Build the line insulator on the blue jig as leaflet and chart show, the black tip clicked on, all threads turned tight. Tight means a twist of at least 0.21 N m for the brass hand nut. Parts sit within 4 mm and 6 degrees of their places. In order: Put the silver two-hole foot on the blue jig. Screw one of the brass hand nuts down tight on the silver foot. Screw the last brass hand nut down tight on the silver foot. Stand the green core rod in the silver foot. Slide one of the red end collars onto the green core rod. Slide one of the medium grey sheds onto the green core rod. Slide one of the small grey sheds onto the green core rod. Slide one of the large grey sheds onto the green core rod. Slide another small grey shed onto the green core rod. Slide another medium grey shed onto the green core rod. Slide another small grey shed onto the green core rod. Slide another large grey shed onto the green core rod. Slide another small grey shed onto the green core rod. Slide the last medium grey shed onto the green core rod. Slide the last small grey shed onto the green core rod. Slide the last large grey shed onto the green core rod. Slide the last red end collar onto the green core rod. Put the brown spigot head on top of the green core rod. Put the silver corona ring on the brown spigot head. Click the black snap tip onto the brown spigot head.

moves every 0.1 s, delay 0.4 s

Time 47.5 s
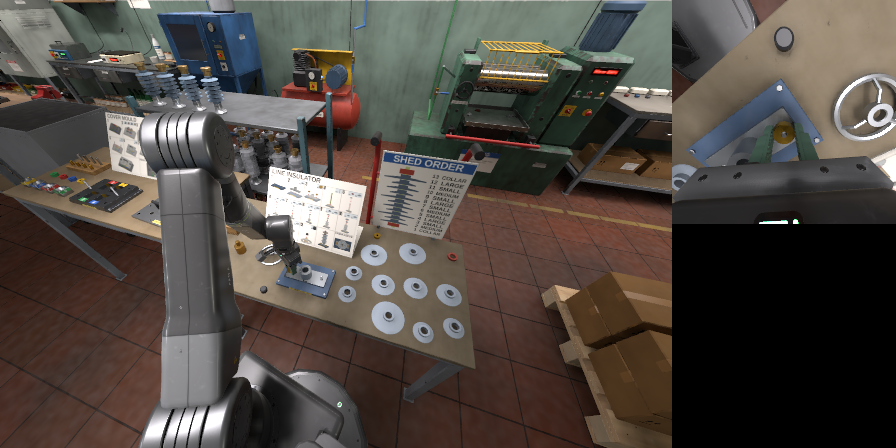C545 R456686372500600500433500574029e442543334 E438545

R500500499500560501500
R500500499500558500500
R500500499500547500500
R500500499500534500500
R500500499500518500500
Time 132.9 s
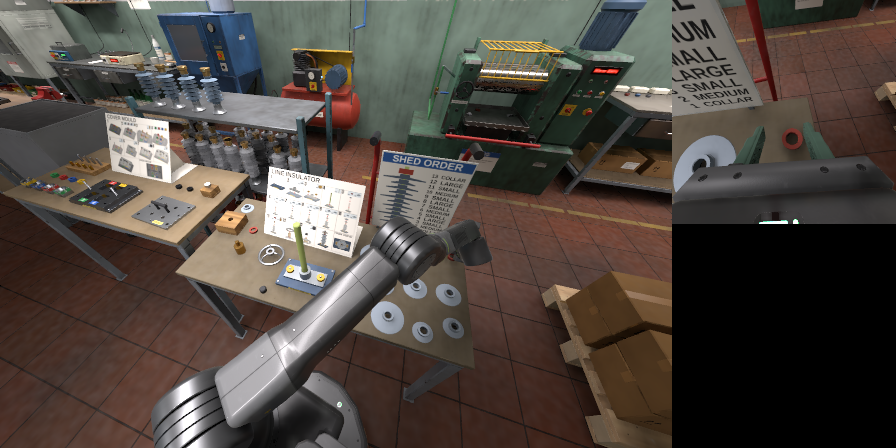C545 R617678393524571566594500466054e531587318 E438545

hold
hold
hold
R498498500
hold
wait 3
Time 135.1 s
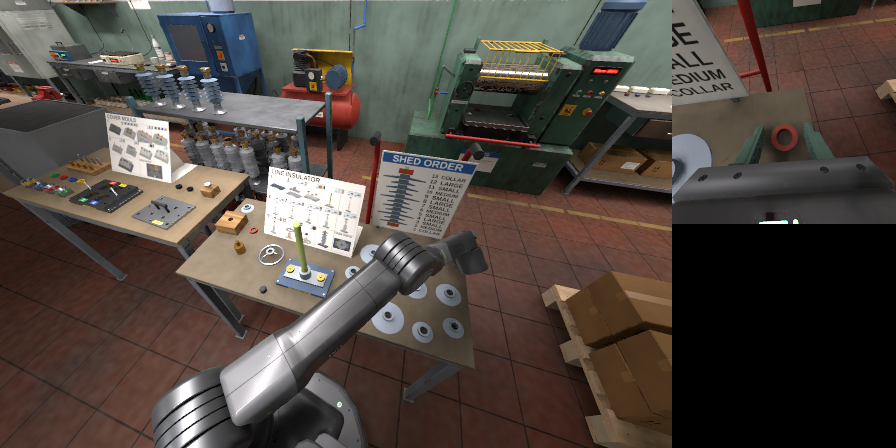C545 R621690394525571566594500465054e534599319 E438545

hold
hold
hold
hold
hold
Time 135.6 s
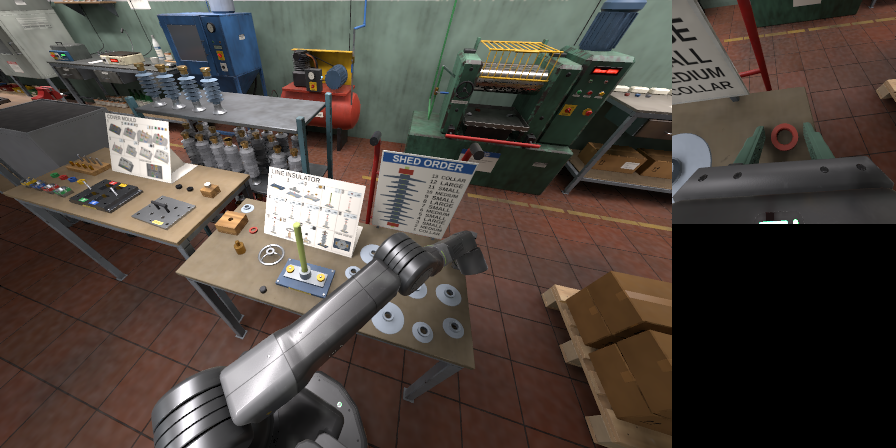C545 R620690394525571566594500465054e534599319 E438545

hold
R499493500500500500497
R498485500
R495472499500498499500
R489462498500495500500
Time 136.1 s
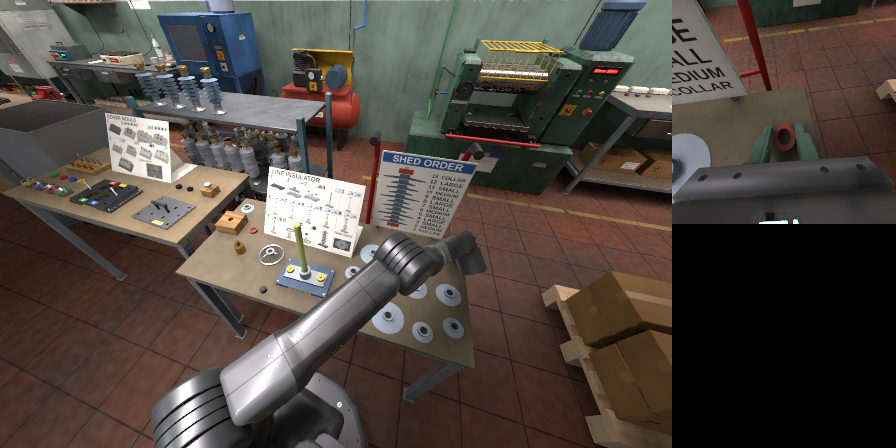C545 R620690394525571566594500465030e534599319 E438545

R476455496500491500500
R463455493500487500500
R452458492500484500500
R447463491500482500500
R444466492500481500500
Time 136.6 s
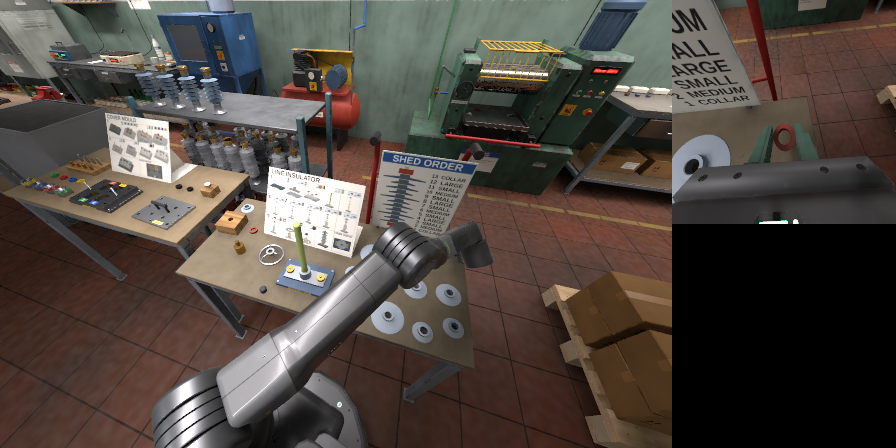C545 R618680394523571567595499468030e532590318 E438545

R443468491499481501500
R442469491499481501500
R442470491500480501500
R441470491500480501500
R441469491499480500500
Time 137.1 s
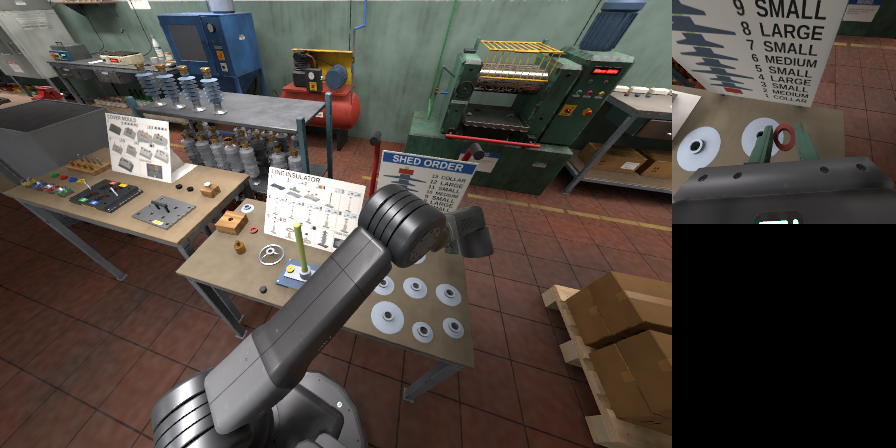C545 R591657389501570571600499499030e523564312 E438545

R442468490499480500500
R443468490500480501500
R443468491500480501500
R443468491499480501500
R443468491499480500500
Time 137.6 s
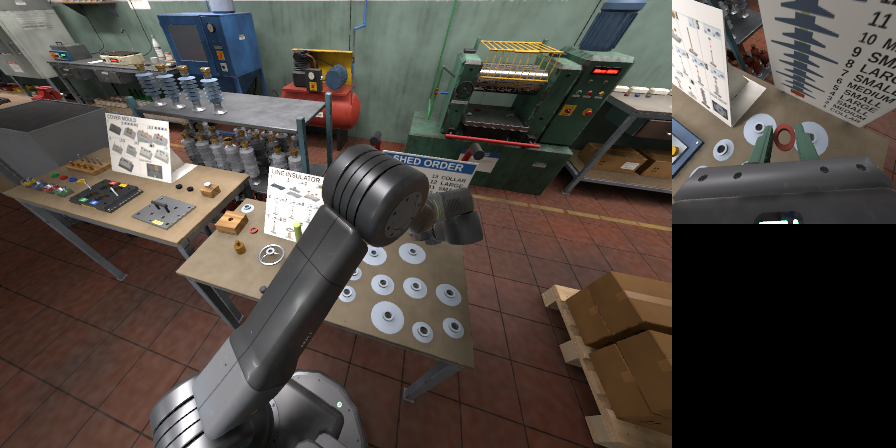C545 R564642385479571567595499530030e510545307 E438545

R443468491500481500500
R442468491500482501500
R442470490500482501500
R441472490499482500500
R440474490499482500500
